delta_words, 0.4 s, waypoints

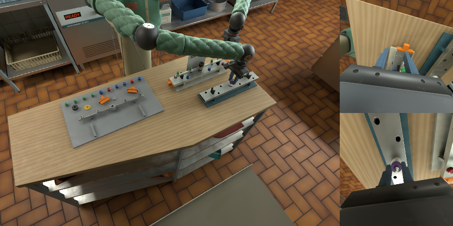R 416 844 800, 0 100 0, -47 0 88, 27. L 416 822 1053, 0 100 0, 48 0 -88, 42. Base. Camera 938, 4 84 55, 100 -5 0

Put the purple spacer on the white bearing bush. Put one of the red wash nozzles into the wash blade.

R left 1 down 16 tipaway 0 close 26 L right 0 B500500500
